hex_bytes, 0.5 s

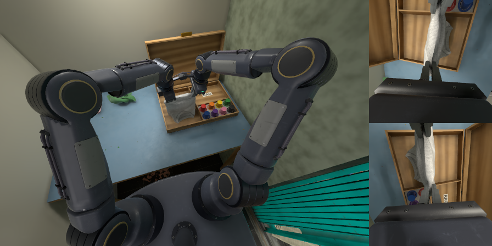R 45 535 531, -19 96 20, -25 -24 94, 7. L -74 535 495, 4 96 27, 31 24 -92, 5. Base. Head -15 57. Camera 706, 0 84 54, 100 0 0

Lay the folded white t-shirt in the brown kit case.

7F9862867800800800F4C7F07A3867800800800F78800800800800800
